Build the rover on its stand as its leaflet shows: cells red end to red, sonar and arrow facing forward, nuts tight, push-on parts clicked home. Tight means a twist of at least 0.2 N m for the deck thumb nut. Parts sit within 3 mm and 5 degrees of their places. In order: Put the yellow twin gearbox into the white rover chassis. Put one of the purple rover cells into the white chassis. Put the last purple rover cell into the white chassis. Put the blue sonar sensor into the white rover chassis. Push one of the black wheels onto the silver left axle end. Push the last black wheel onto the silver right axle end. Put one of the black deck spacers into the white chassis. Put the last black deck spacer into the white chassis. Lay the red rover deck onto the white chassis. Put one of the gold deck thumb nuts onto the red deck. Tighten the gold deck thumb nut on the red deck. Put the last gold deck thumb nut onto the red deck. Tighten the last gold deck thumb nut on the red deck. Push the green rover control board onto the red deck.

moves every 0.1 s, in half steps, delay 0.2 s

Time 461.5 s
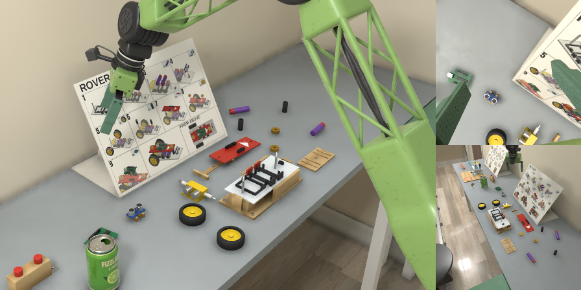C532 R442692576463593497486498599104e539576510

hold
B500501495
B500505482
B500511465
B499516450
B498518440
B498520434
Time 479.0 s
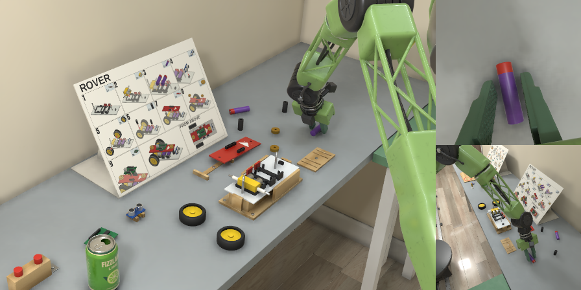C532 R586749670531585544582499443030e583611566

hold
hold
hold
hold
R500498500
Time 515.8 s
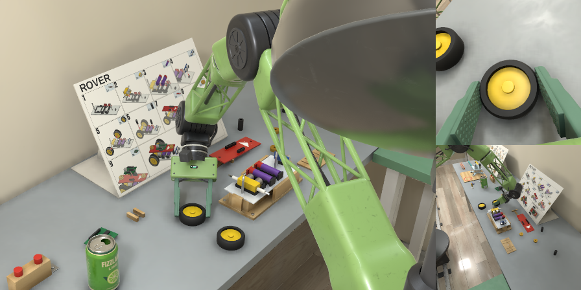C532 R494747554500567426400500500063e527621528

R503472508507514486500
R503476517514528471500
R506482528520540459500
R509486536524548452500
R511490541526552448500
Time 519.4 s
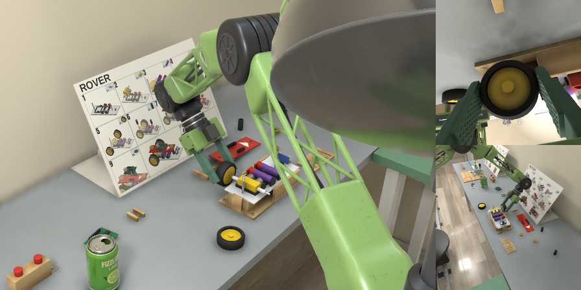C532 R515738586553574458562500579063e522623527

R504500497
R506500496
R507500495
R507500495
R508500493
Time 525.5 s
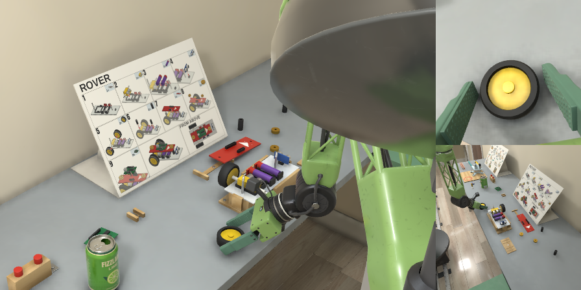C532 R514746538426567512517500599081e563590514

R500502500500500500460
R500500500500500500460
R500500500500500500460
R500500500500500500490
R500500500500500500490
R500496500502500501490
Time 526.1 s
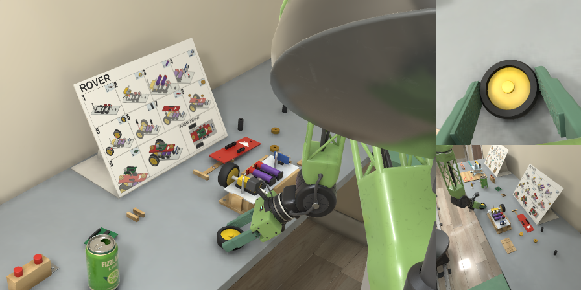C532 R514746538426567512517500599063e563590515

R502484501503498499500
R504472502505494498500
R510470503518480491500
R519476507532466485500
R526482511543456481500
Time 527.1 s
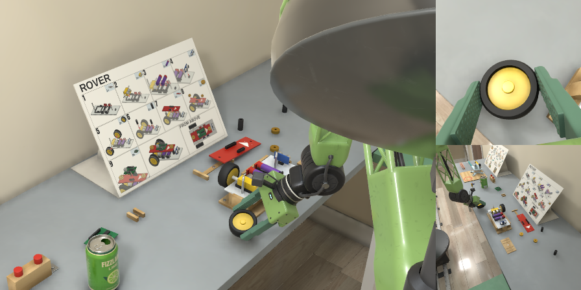C532 R521739541434575511471461587063e568580505

R535500519549450477500
R535500519546452478500
R533500519543454481500
R532498520543456481500
R531500520543458481500
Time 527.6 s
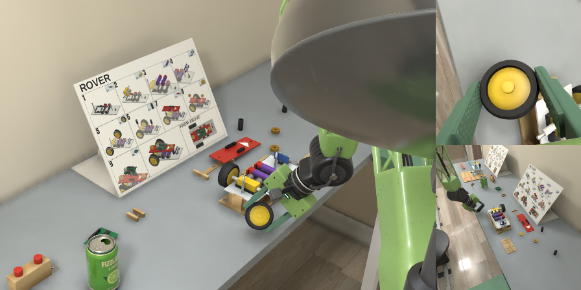C532 R532738546444581518429442539063e572577501

R529500519540458482500
R528500520540458482500
R526500520540458482500
R523500520540458482500
R522500522540458482500
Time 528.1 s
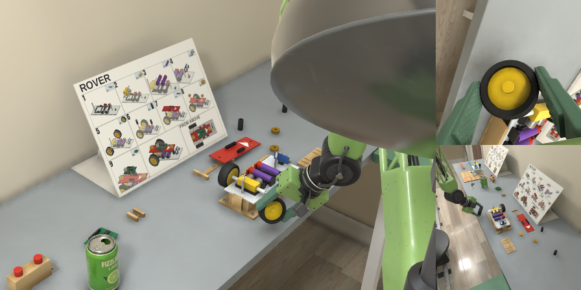C532 R540738552448581527414451484063e576576501

R520500523540458482500
R515498523542458483500
R509498522539460484500
R500498522534464485500
R491500522526474488500
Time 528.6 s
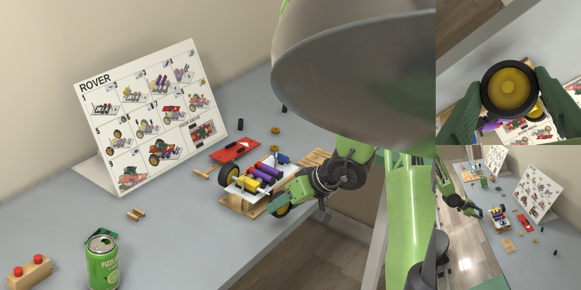C532 R545738558449577537425480437063e580578503

R483500521514488494500
R481500515
R489500508
hold
hold
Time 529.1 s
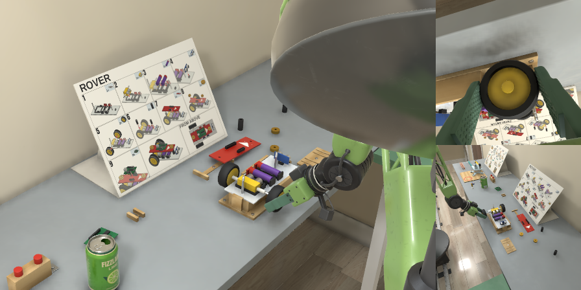C532 R543738563447574542438500421063e579580506

hold
R499500502
R497498505498498499500
R497500505
R496500503
R494500504
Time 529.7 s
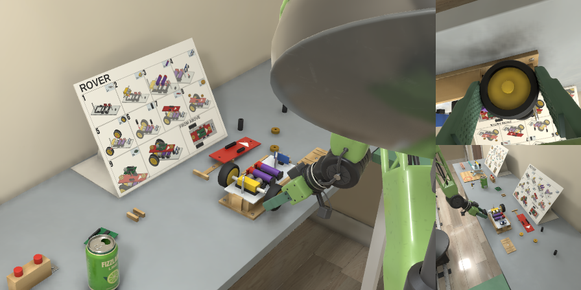C532 R542738564447575541439500421063e578580506

R493498505
hold
hold
hold
R496500503
R493500505
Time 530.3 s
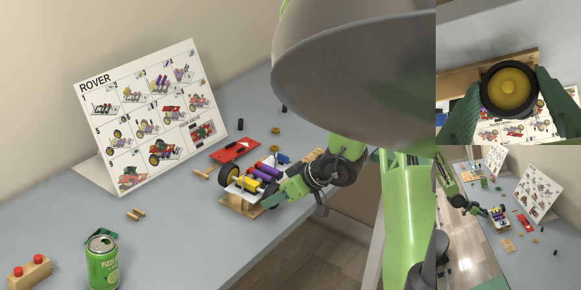C532 R541738565447575541439500421063e577580506

R492500507
R493500505
R493500505
R493500505
R496500503
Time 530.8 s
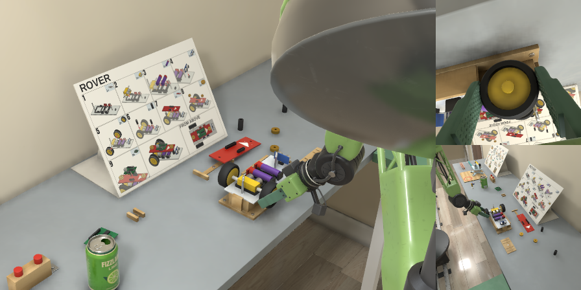C532 R539738567447575541439500421063e576580506

R500500500
hold
hold
R500500500
R500500500499500502510
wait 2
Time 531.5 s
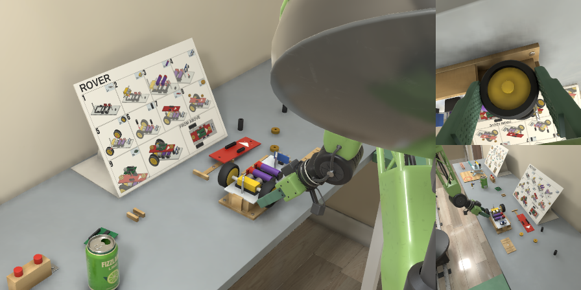C532 R539738567448575541438500421063e576580506

hold
R507496495
R516486486
R530472479501498498500
R544460475503496495500
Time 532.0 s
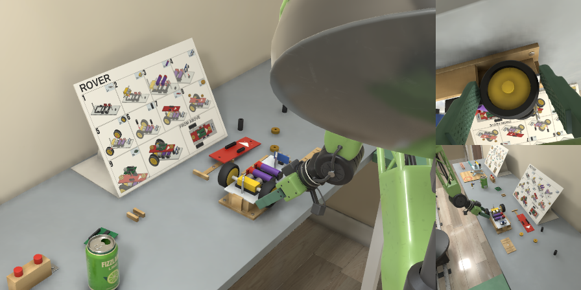C532 R540737566447574541438499421073e576580506

R547454494504486487500
R539460530509470473500
R530470557513460464500
R523478571514462462500
R519484579514466467500
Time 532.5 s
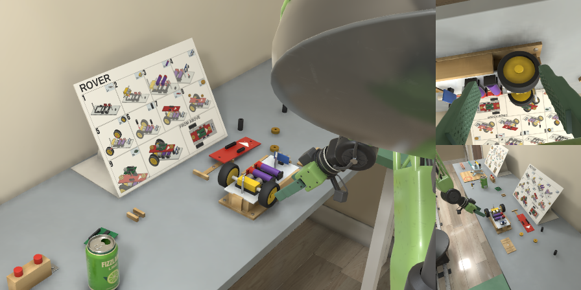C532 R550728565451578538448509415073e583572496

R513490582512468470500
R510490583512470470500
R508492584511472472500
R509496587511472472500
R509496589511472472500
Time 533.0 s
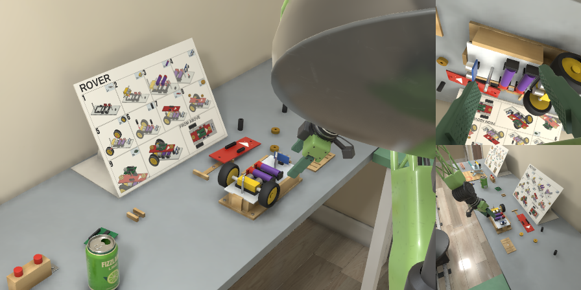C532 R555723586464587534485531406073e581573498

R506498592511472472500
R508500597511470472500
R508500602512468470500
R508500611513466469500
R507504622515464465500
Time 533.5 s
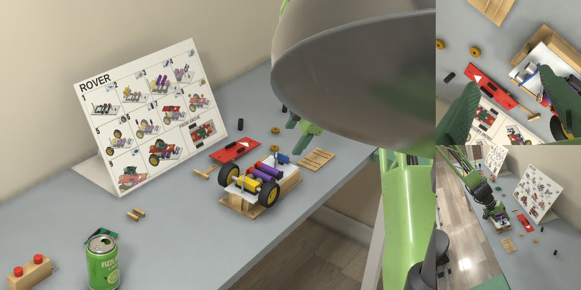C532 R557722611478591535520539410073e578582509

R508506629516462463500
R507508631516462463500
R508510629516462463500
R507514631517460461500
R505518630517458461500
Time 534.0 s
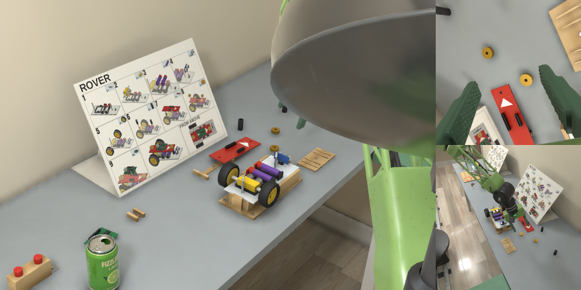C532 R559723644494591542561536429073e573599524

R505522630518458460500
R506530623518458460500
R506538614518458460500
R505546594516466468500
R504548569511476478500
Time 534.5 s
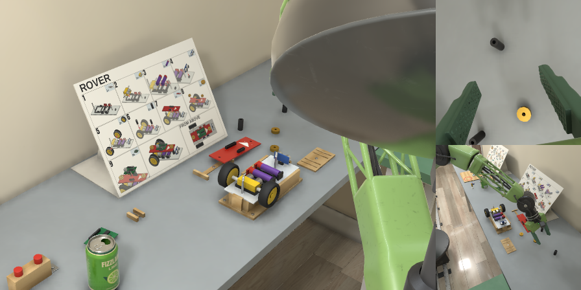C532 R561728679508583555592515464073e569624542

R504540542505486489500
R502534523
R500518509503500499500
R499508502
hold
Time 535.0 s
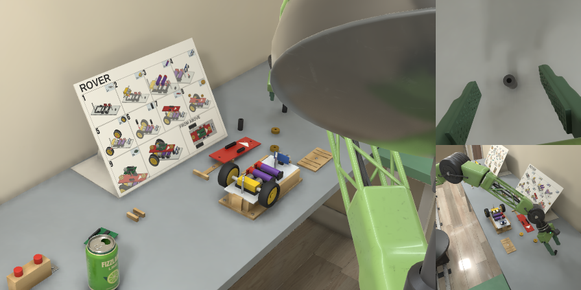C532 R562738696510577562599500484073e568643551

hold
hold
hold
R502506505500500500460
R503512508500500500460
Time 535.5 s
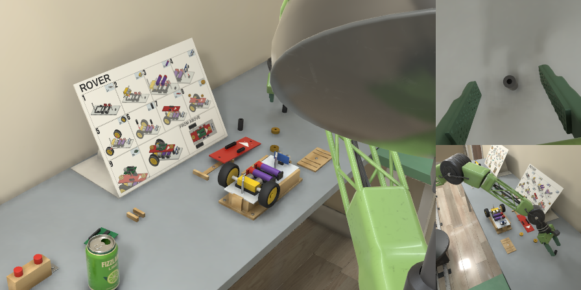C532 R562739696511577563599500483073e568644552

R503522513500500500460
R502522514
R503520513
R502512505
R501506503
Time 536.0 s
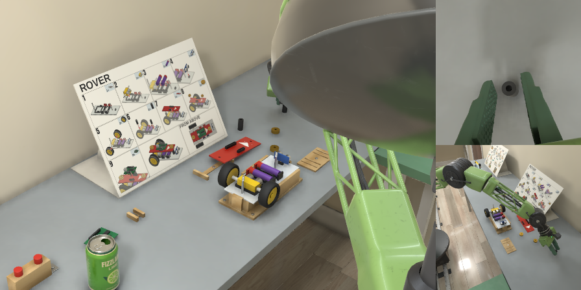C532 R563744699511577563599500483030e568649554

hold
hold
hold
R500500500500498500470
hold
hold
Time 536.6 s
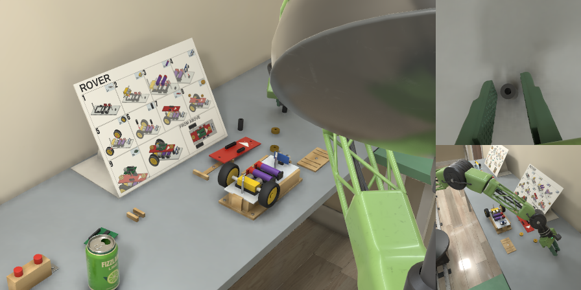C532 R563745700511577563599500483030e568651554

hold
hold
hold
R500492500
R499478497
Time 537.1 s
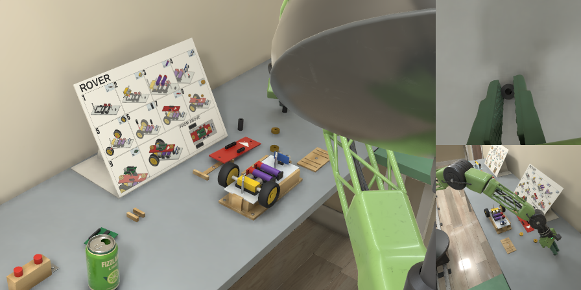C532 R563745700510577563599500484014e569651554

R497462483
R493452456
R487446427
R484450405
R482458395
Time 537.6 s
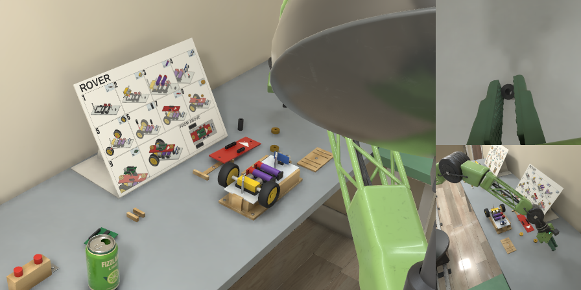C532 R562736693510576564599500484014e568642551

R482462391
R483466389
R482468387
R481470386498498499500
R482472387
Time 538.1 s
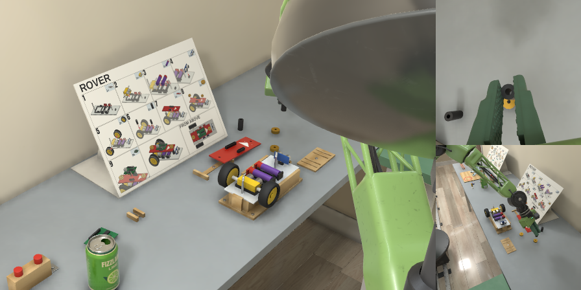C532 R557725665510576564599500484014e566612534

R482474387
R481476386497500501500
R481478384
R483482385
R483486389498500499500
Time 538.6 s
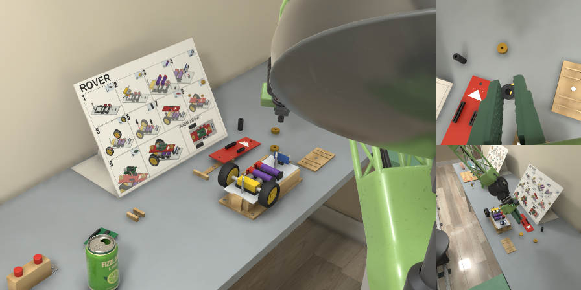C532 R552717634509577564599501486014e563590515

R483490394
R487502409
R490516430
R494528459498498499500
R497530483
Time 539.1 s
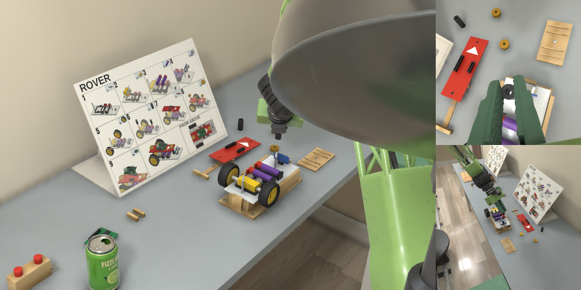C532 R547715606509577564599500486014e560576498

R500522496
hold
hold
hold
hold
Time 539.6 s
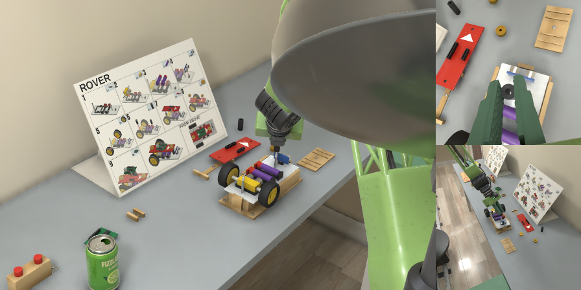C532 R547720602509577563599500487014e559576498

hold
R501504503
R502506505500502500500
R503506504
R502504501
R500506500
R500508500
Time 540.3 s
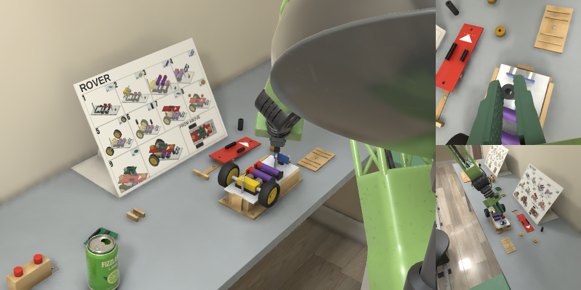C532 R547721603509577563599500486014e558577499

R500506500
hold
hold
hold
R500508500
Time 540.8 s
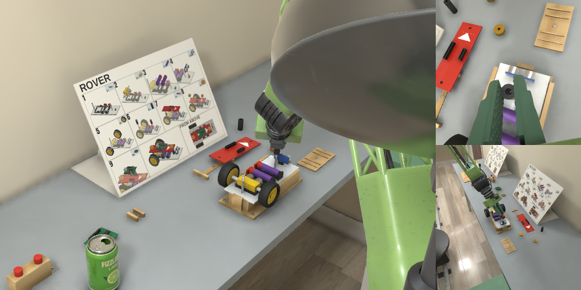C532 R547722603509577563599500486014e558578500

R500516500
R500526500
R500530500
R500532500
R500530500
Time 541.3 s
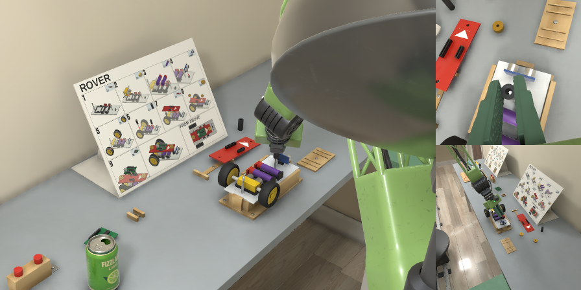C532 R547726603509577563599500486014e558580502

R500524500
R500520500
R500516500
R500512500
hold
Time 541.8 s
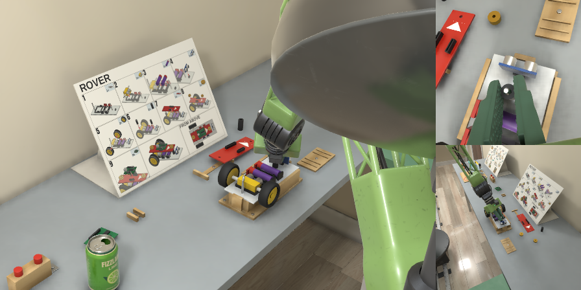C532 R547733603509577563599500486014e556584507

hold
R500502500500500500510
R500502500500500500508
hold
hold
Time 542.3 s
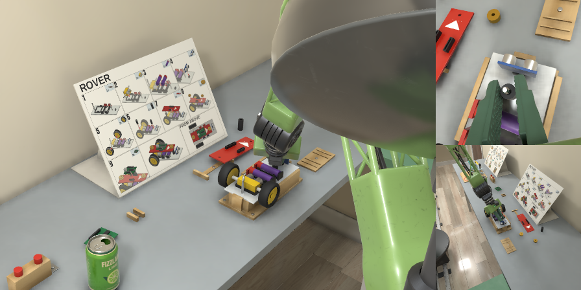C532 R547734603509577563599500486022e556585508

R500496500
R500484500
R498468504
R493454519
R487454540
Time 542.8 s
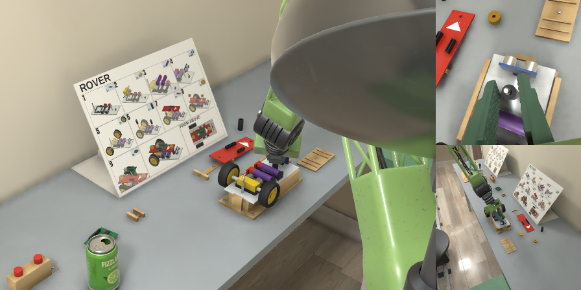C532 R547732603509577563599500486022e556584507

R475470568
R467488593500502500500
R462504608
R461508610
R460514614
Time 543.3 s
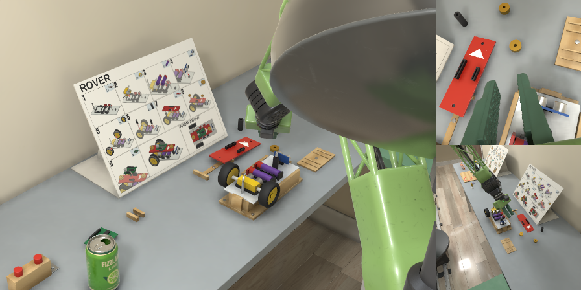C532 R541724620510577563599500485022e555585508

R460518618502502501500
R460522617
R463526611
R472530598
R482534578
